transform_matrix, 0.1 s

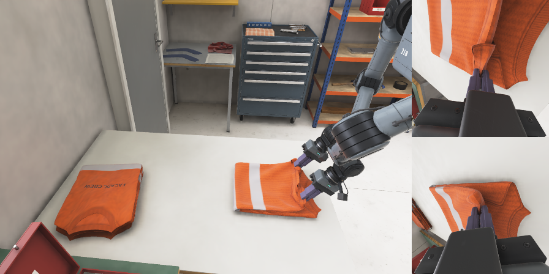R 316 -97 77, 55 -1 -84, -84 1 -55, 7. L 323 87 76, 55 -1 -83, -83 1 -55, 6. Base. Camera 637 830 869, 8 -81 -58, -100 -9 0
right matrix: -0.014 -0.835 0.550 0.316 -1.000 0.011 -0.008 -0.097 0.001 -0.550 -0.835 0.077; gripper: 0.007
left matrix: -0.009 -0.834 0.551 0.323 -1.000 0.007 -0.007 0.087 0.002 -0.551 -0.834 0.076; gripper: 0.006
base: 0.000 0.000 0.000

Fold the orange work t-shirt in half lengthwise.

right matrix: -0.014 -0.831 0.556 0.309 -1.000 0.010 -0.009 -0.097 0.002 -0.556 -0.831 0.066; gripper: 0.004
left matrix: -0.009 -0.829 0.559 0.317 -1.000 0.005 -0.009 0.087 0.005 -0.559 -0.829 0.066; gripper: 0.007
